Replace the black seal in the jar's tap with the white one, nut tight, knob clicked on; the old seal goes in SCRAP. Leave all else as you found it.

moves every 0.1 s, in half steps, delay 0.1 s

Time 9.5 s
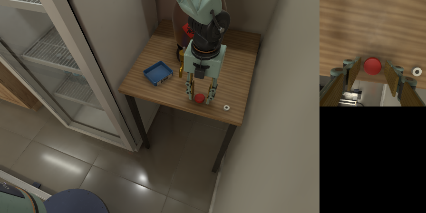C555 R523668377500600500592500462058e467487341

R500422500
R501404503500504500500
R500398500499510502500
R498414499499534502500
R500436500499560502500
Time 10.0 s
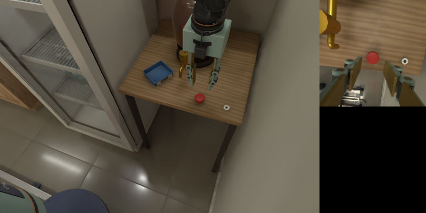C555 R523647377501600501591499459054e459471336

R499452504499572504500
R498454506499574504500
R497456508499574502500
R497458508499574502500
R495462509499574502500
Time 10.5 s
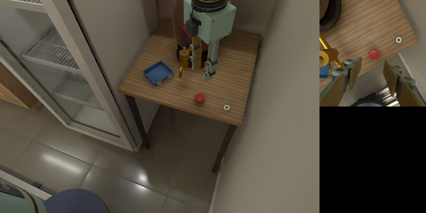C555 R522631378500600500541500409054e453462333

R494466513499574502500
R492468518500572500500
R489468520500572500500
R486472523499572502500
R486478527499574502500
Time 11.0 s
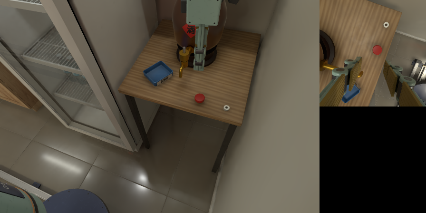C555 R520621382501600500471500404054e448457333

R485484531499574502500
R482486534500572500500
R481494538500572500500
R478498539500572500500
R479500542502574501500
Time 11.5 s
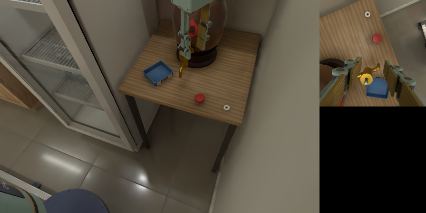C555 R515617391500600500416500446054e443456337

R479502542502574501500
R481502538500572500500
R481502536500570500500
R483504530502566501500
R488508521502556501500
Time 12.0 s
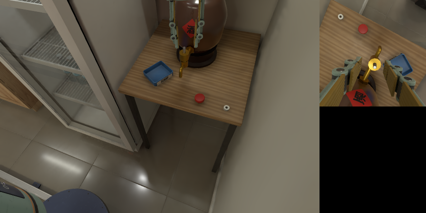C555 R510618402500600499401500513054e440458343

R494508513502538501500
R496506505502522501500
R499504502500510500500
R500502500
hold
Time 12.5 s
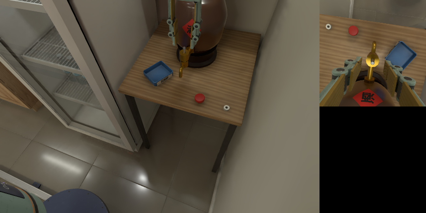C555 R509619404500600500408500538054e440459345

hold
R500500500502506501500
R500500500500516500500
R501502498500526500500
R500508500500534500500
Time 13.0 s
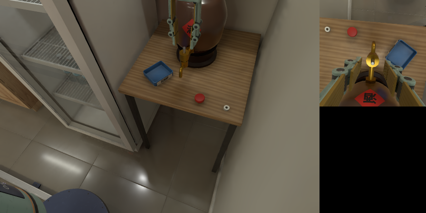C555 R509619404500600500411500546054e440459345

R501522498500528500500
R498538499500516500500
R498552499
R500554500
R500544500501500498500
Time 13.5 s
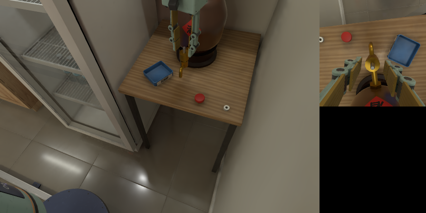C555 R508629404499600500420500561054e443463347

R500532500501500498473
R500516500
hold
hold
hold
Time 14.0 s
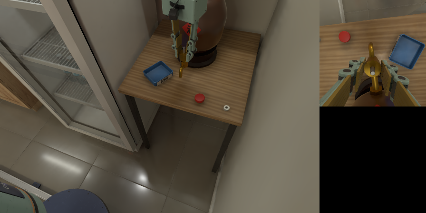C555 R508635404500600500420500561037e445467349

hold
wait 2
R500498500500466500500
R500498500500432500500
R500498500500420500500
R500498500500418500500
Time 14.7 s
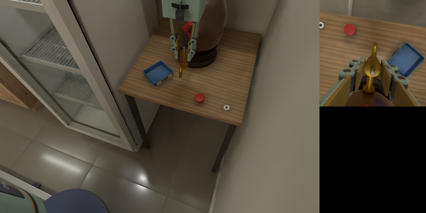C555 R508635404500600500405500531036e445467349

R500498500500420500500
R499498502500420500500
R499498502500420500500
R499498502500420500500
R498498499500420500500
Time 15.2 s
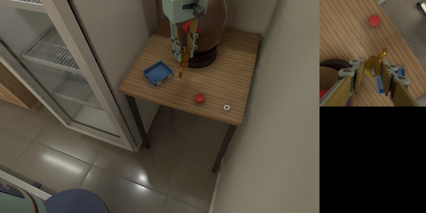C555 R509635404500600500411500455036e445467349

R498498499500420500500
R497498501500418500500
R497498501500420500500
R498498499500420500500
R498498499500420500500
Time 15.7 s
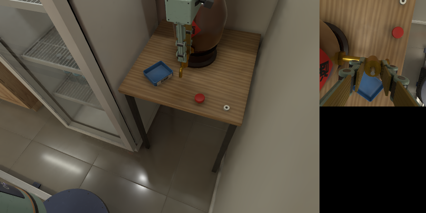C555 R509635404500600500468500405036e445467349

R496498499499420502500
R496498499499420502500
R496498499500418500500
R496498499500418500500
R496498499499420502500
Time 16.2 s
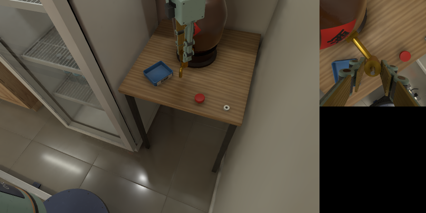C555 R509635404501600501544500410036e445467349

R496498499497420501500
R497498497498420499500
R497498497500420500500
R497500497499420502500
R499500497497420501500
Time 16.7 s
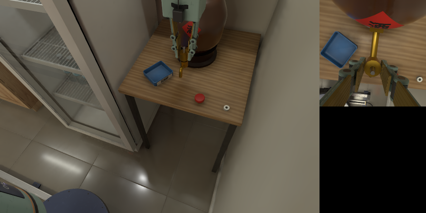C555 R509634404501600501591500459036e445466349

R499500497498420499500
R499500497500420500500
R499500497500420500500
R499500497498418499500
R499500497498418499500
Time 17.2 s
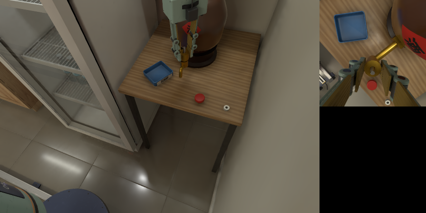C555 R508634404500600501591500542036e445467349

R499500497498420499500
R501500498500420500500
R501500498500420500500
R501500498500420500500
R501500498500420500500
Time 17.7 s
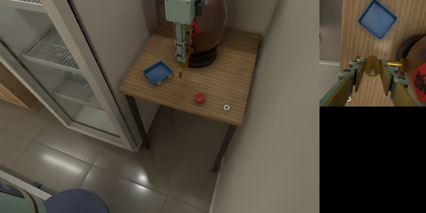C555 R508634404500600500534500594036e445467349

R501500498500420500500
R501500498500420500500
R501500498500420500500
R500500500500438500500
R500500500500470500500
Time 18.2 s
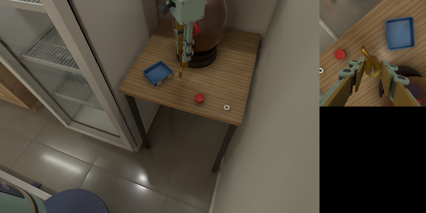C555 R508634404500600500460500592036e445467349

hold
hold
R500500500500502500510
R500500500500502500509
hold
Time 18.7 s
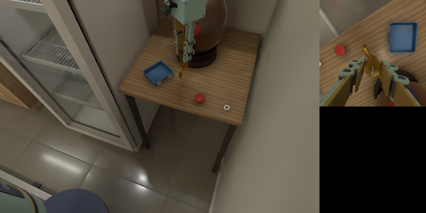C555 R508634404500600500454500589041e445467349

hold
R500500500500504500500
R500500500500534500500
R500500500500564500500
R500500500500578500500
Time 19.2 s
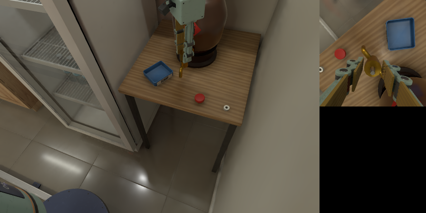C555 R508634404500600500471500596045e445467349

R500500500500580500500
R500500500500578500500
R500500500500578500500
R500500500500578500500
R500500500498578499500
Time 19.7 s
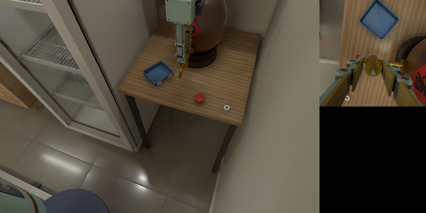C555 R508634404500600500538500592045e445467349

R500500500498578499500
R500500500500578500500
R500500500500578500500
R500500500500578500500
R500500500500578500500
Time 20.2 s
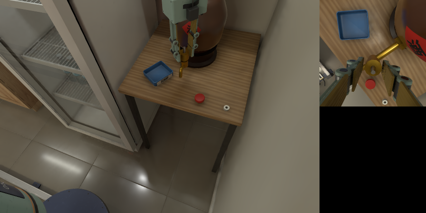C555 R508634404500600500594500534045e445467349

R500498500500578500500
R500500500500578500500
R500500500500578500500
R500500500500580500500
R500500500500578500500
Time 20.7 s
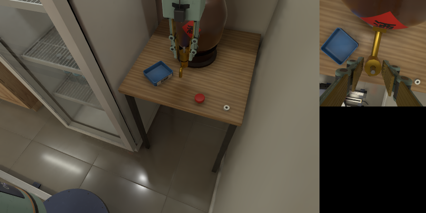C555 R508634404500600500591500460045e445467349

R500500500500578500500
R500500500500578500500
R500500500500578500500
R500500500500580500500
R500500500500578500500
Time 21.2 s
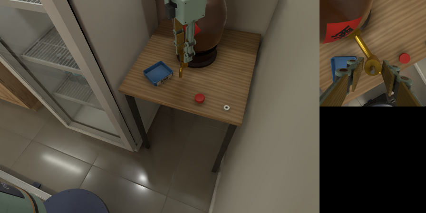C555 R508634404500600500538500408045e445466349

R500500500500578500500
R500500500500578500500
R500500500500578500500
R500500500500578500500
R500500500500578500500
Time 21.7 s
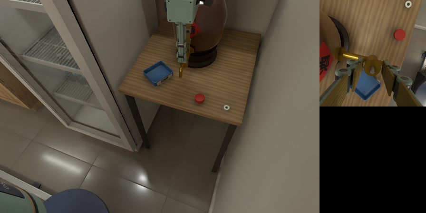C555 R508634404500600500464500407045e445467349

R500500500500578500500
R500500500500578500500
R500500500500578500500
R500500500500578500500
R500500500500578500500
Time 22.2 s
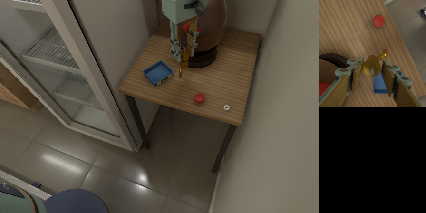C555 R508634404500600500410500457045e445467349

R500500500500580500500
R500500500500580500500
R500500500500578500500
R500500500500578500500
R500500500500568500500
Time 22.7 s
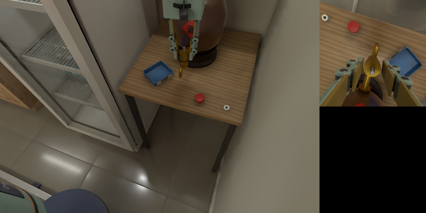C555 R508634404500600500403500525045e445467349

R500500500500538500500
hold
hold
R500500500500498500481
hold
hold
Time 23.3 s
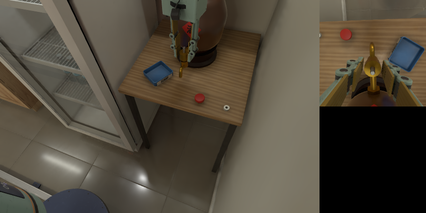C555 R508634404500600500416500554045e445467349

hold
hold
hold
R499500502500490500500
R499500502500460500500
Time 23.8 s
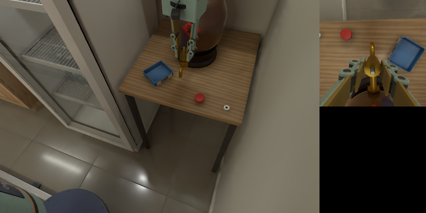C555 R508634404500600500416500554036e445467349

R500500500500432500500
R500500500500422500500
R499500502500420500500
R499500502500420500500
R499500502500422500500
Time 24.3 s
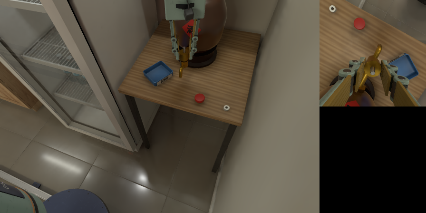C555 R509634404500600500400500498036e445467349

R499500502500422500500
R497500501500422500500
R497500501500420500500
R497500501500420500500
R497500501502422501500
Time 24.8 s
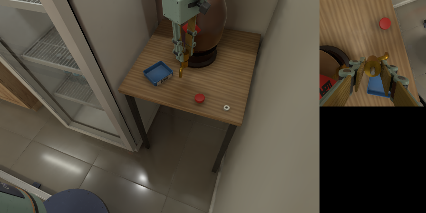C555 R509634404500600500429500429036e445467349

R497500501502422501500
R496500499500422500500
R496500499500420500500
R496500499500420500500
R496500499499422502500
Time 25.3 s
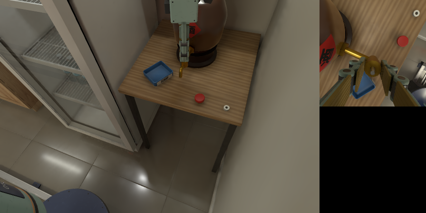C555 R509634404501600500498500400036e445466349

R496500499499422502500
R496500499499422502500
R496500499499422502500
R497500497499420502500
R497500497500420500500
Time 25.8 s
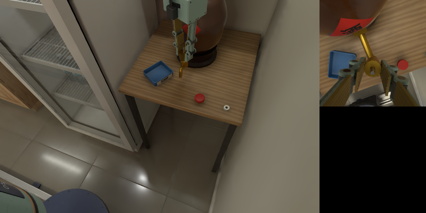C555 R509634404500600500567500426036e445466349

R497500497500422500500
R497500497497422501500
R497500497497422501500
R499500497498420499500
R499500497500420500500
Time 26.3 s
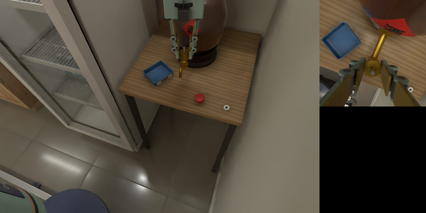C555 R509634404500600500599500485036e445467349

R499500497500422500500
R499500496500422500500
R499500496498420499500
R499500497498422499500
R501500498498422499500
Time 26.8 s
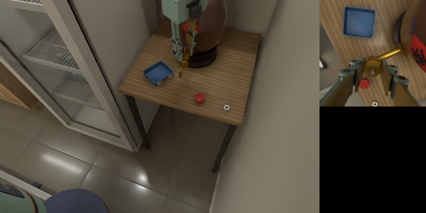C555 R508634404500600501577500564036e445466349

R501500498500420500500
R501500498500422500500
R501500498500422500500
R501500498500422500500
R501500498500422500500
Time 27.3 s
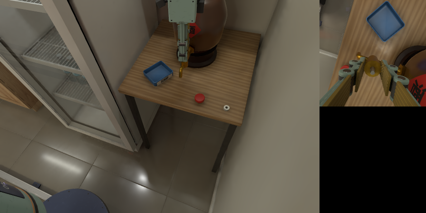C555 R508634404500600500520500598036e445466349

R503500499500420500500
R503500499500436500500
R502500501500468500500
hold
hold
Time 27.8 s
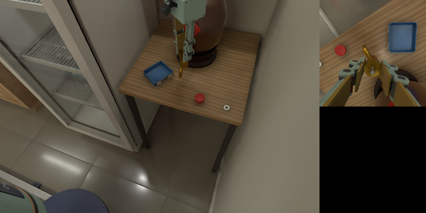C555 R508634404500600500454500589036e445467349

R500500500501502498510
R502500501501502498509
hold
hold
R498500499499504502500
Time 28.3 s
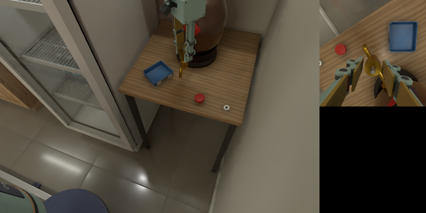C555 R509634404500600500454500589045e445466349

R498500499500530500500
R500500500500562500500
R500500500500576500500
R502500501500580500500
R500500500500580500500
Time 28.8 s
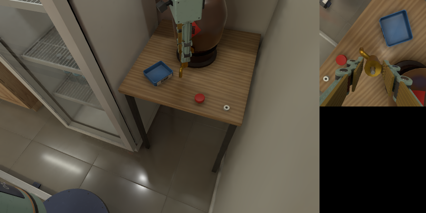C555 R508634404500600500491500600045e445466349

R500500500500578500500
R500500500500578500500
R500500500500578500500
R500500500500578500500
R500500500500578500500
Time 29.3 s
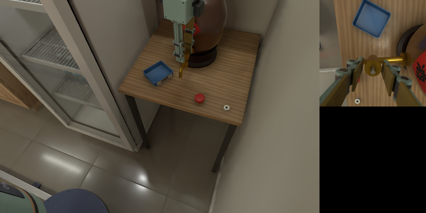C555 R508634404500600500563500578045e445466349

R500500500500578500500
R500500500500578500500
R500500500500578500500
R500500500500578500500
R500500500500578500500
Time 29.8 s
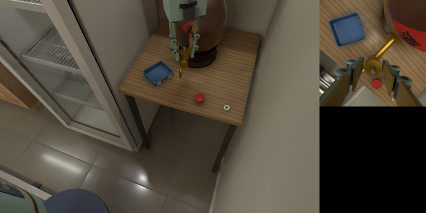C555 R509634404500600500599500513045e445466349

R500500500500578500500
R500500500500578500500
R500500500500580500500
R500500500499580502500
R498500499500578500500
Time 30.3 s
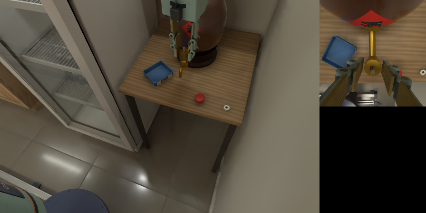C555 R509634404500600500581500441045e444466349

R500500500500578500500
R499500502500578500500
R502500501500578500500
R500500500500578500500
R500500500500578500500
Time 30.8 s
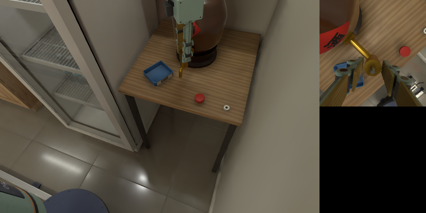C555 R508634404500600500518500402045e445466349

R500500500500578500500
R500500500500578500500
R500500500500578500500
R500500500500578500500
R500500500500578500500
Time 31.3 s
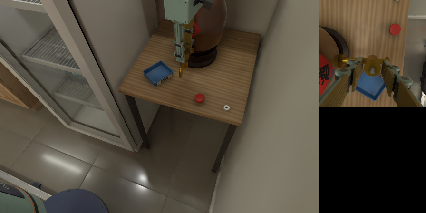C555 R508634404500600500445500417045e445467349

R500500500500578500500
R500500500500578500500
R500500500500578500500
R500500500500578500500
R500500500500580500500
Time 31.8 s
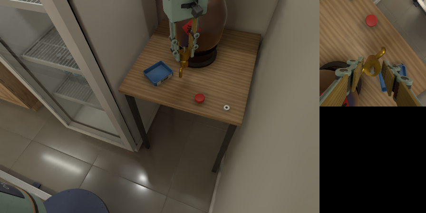C555 R508634404500600500403500477045e445467349

R500500500500580500500
R500500500500578500500
R500500500500570500500
R500500500500540500500
R500500500500512500500
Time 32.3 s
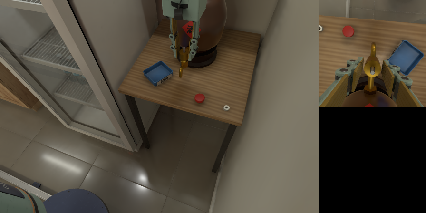C555 R508634404499600500413499549045e445467349

hold
R500500500500498500481
hold
hold
hold
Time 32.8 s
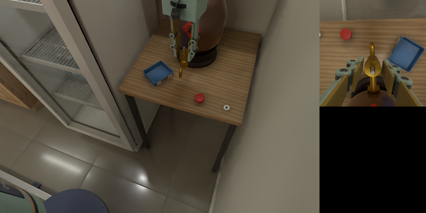C555 R508634404499600500416499554045e445467349

hold
hold
hold
hold
R500500500500494500500
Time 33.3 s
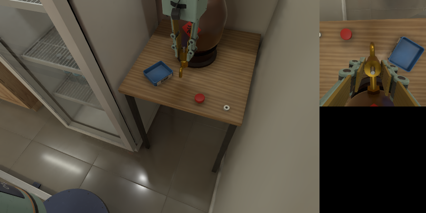C555 R508634404499600500416499554036e445467349

R500500500500464500500
R500500500501434498500
R500500500501422498500
R500500500500422500500
R499500502498422499500
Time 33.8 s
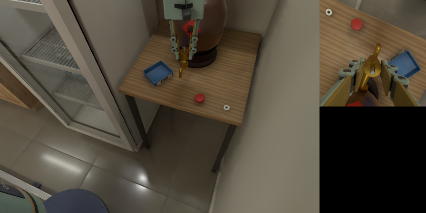C555 R509634404500600501401500515036e445466349

R499500502498420499500
R497500501500420500500
R498500499502422501500
R498500499502422501500
R498500499500422500500
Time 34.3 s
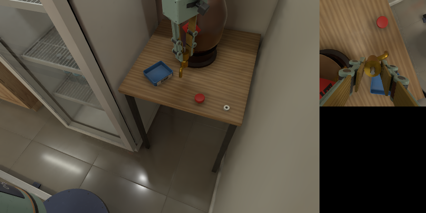C555 R509634404500600500418500442036e445466349

R497500501498422499500
R497500501500422500500
R498500499500420500500
R498500499499420502500
R496500499500422500500
